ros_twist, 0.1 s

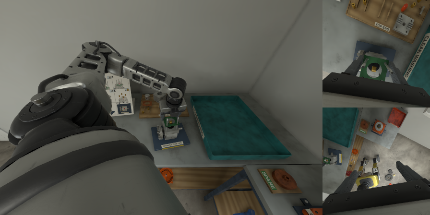R 346 -208 541, 0 0 -100, 0 -100 0, 110. L 356 345 145, 10 22 -97, 91 -43 0, 72. Base. Head 53 42. Camera 90 67 554, 45 59 -67, 80 -60 0

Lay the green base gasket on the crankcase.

right_twist: {linear: {x: 0.000, y: 0.000, z: 0.000}, angular: {x: 0.00, y: 0.00, z: 0.00}}
right_gripper: {position: 0.110}
left_twist: {linear: {x: -0.005, y: 0.006, z: -0.068}, angular: {x: 0.00, y: 0.00, z: 0.00}}
left_gripper: {position: 0.068}
cmd_vel: {linear: {x: 0.000, y: 0.000}, angular: {z: 0.00}}
head: {pan: 0.00, tilt: 0.00}
